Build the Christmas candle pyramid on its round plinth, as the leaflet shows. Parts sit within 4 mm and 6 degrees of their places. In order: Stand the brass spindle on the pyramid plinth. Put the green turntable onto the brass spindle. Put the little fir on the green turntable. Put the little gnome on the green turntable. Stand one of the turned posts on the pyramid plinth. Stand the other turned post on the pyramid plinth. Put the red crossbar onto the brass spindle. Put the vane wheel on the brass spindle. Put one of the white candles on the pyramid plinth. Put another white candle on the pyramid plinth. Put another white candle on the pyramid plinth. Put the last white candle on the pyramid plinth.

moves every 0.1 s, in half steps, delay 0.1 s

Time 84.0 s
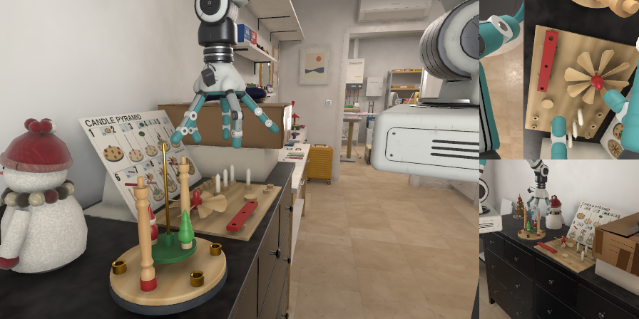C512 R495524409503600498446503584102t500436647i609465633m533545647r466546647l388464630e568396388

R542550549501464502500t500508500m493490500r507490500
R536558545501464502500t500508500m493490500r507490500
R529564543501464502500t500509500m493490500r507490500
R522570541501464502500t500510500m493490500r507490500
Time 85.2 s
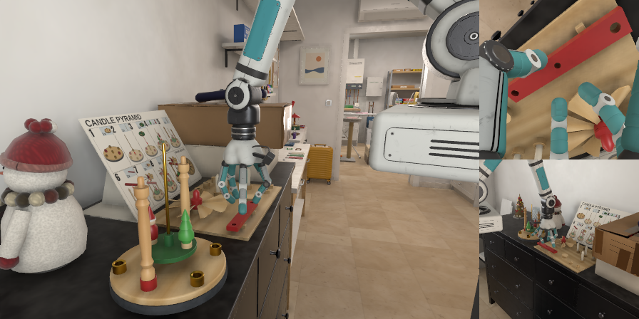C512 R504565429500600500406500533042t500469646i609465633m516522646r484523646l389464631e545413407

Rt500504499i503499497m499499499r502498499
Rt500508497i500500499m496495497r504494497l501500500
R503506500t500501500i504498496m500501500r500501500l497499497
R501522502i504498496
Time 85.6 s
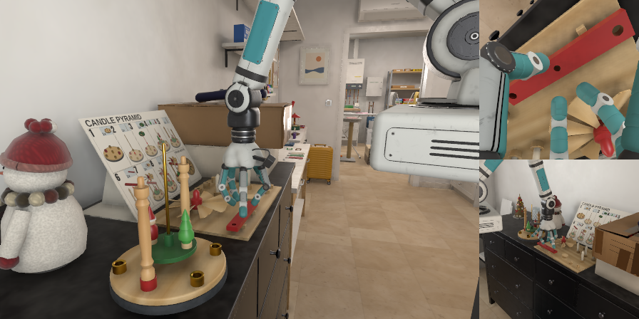C512 R504565429500600500405500533033t500474645i607465634m514520645r486519645l391465633e544413407

R503538503i507497493l497499498
R503542503501500502500t500499501i504499496l496499496
R501538502i504499496
R503522500i503499498
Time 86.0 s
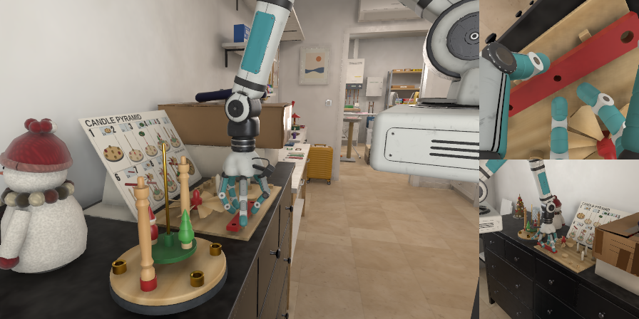C512 R504572429500600500405500533040t500472646i610464632m516522646r484523647l389464631e539418410

R503508500i502499498
Ri503499497
hold
Rt500502500i501500499m500499500r501498500
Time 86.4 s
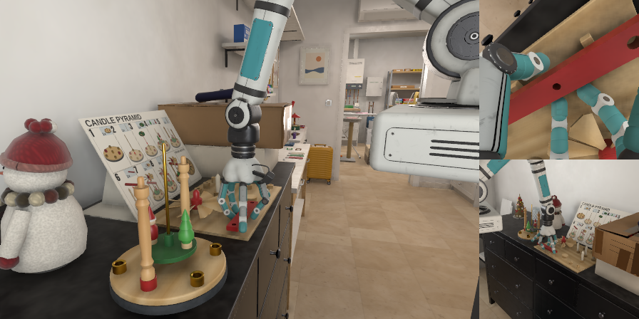C512 R504574429500600501405499533040t500472647i612463629m516523646r484523647l387463629e539419410

Rt500505500m498496500r503496500
hold
Rt500505500m497496500r503496500
Rt500505500m497496500r503496500
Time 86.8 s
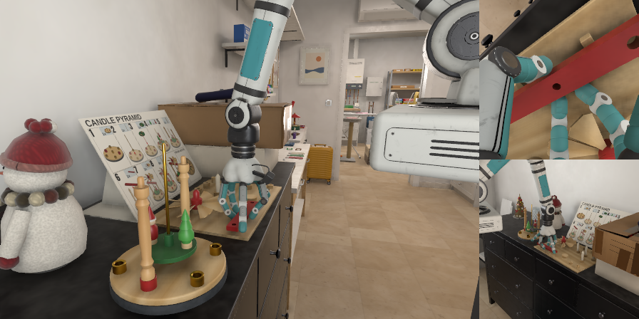C512 R504574429500600501405499533031t500476647i613463629m514519646r486519647l387463629e539419410

Rt500501500m497496500r503495500
Rt500503499m499498499r501498499l501500501
Rt500507496i496501503m497495497r503495497l504501504
Rt500512494i494502505m496493495r504493495l506502505
Rt500512494i494502505r504492495l506502505
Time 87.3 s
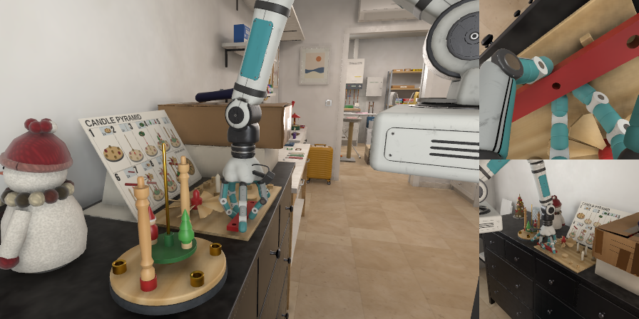C512 R504574429500600501405500533028t500478647i611464631m512518646r488518647l389464630e539419410

Rt500512494i494502505m496492496r504491495l506502505
Ri494502505m498493497r503492496l506502505
Ri494502504r502492497l506502505
Ri494502504m498492497l506502504
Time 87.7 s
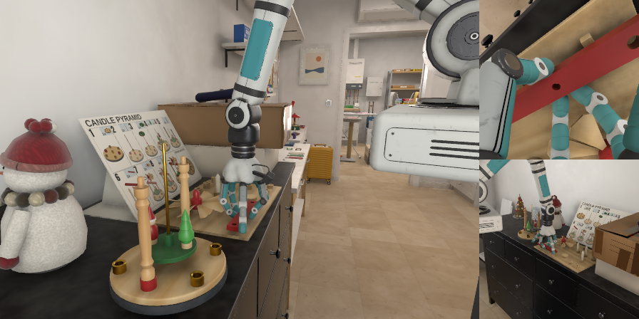C512 R504574429500600501405499533026t500478646i604466637m511517645r489517646l396466636e539419410

Ri494502504l506502504
Ri502499498r502491496l506502504
Ri502499498
Ri502499498
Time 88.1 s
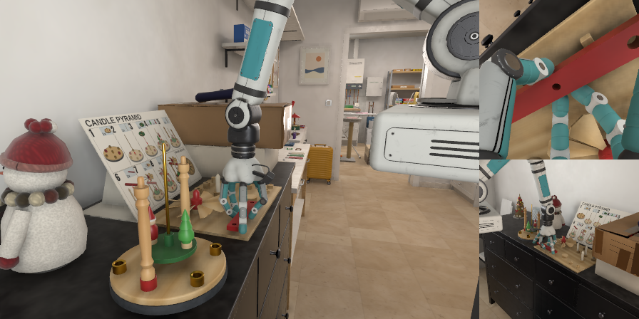C512 R504574429500600501405499533026t500478646i600467639m511517646r489517646l403468641e539419410

Ri502500499
Ri501500499
hold
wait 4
R502488499
